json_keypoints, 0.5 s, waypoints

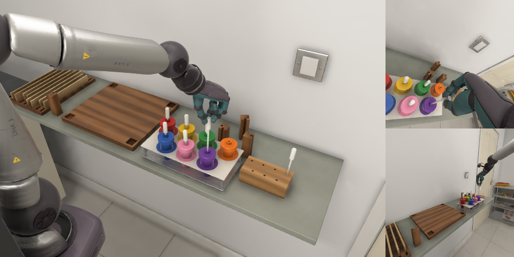R 415 -298 218, -2 -1 -100, 73 -68 -1, 5, tips 15 36 125, 24 54 126, 7 57 125, -10 41 63, -21 39 57. Base. Camera -289 -422 762, 76 18 -63, 23 -97 -1
{"arm": {"points": [417.6, -297.0, 338.3, 405.5, -289.6, 218.5, 423.9, -306.6, 218.2], "thumb": [15.1, 35.6, 124.6], "index": [24.1, 54.0, 125.6], "middle": [6.7, 57.5, 125.4], "ring": [-9.5, 40.9, 62.5], "little": [-21.2, 39.2, 56.7]}, "base": [0.0, 0.0, 0.000]}

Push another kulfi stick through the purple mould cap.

{"arm": {"points": [417.5, -295.9, 268.8, 407.2, -291.2, 149.0, 421.9, -304.7, 148.8], "thumb": [15.0, 39.3, 123.9], "index": [23.5, 52.1, 124.9], "middle": [6.6, 55.2, 124.5], "ring": [-9.6, 41.0, 62.3], "little": [-21.0, 39.2, 56.7]}, "base": [0.1, 0.0, 0.000]}
